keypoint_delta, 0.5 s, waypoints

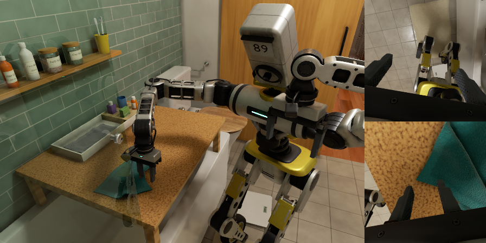R -163 631 708, -4 100 -7, -89 0 45, 41. L 269 374 532, 0 100 0, -67 0 74, 110. Base. Camera 689, -2 49 87, 100 4 0

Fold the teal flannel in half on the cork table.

R503504492500500498500500498 L500500500 B500500500
